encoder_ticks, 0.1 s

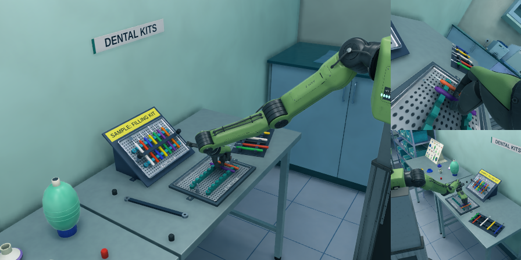R joints 27 36 40 -106 133, 334 -562 30, -13 -4 -99, -93 -33 14, 4, tips 15 33 124, 16 60 126, 7 45 63, -10 44 55. Torso joints 847. Base. Camera 1204 552 917, -50 -74 -45, -82 57 -4
2357,2453,2502,841,3556,4,15,33,124,16,60,126,7,45,63,-10,44,55,847,0,0,2048

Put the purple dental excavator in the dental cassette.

2354,2454,2511,834,3556,6,15,32,124,16,61,126,7,45,65,-10,43,57,847,0,0,2048
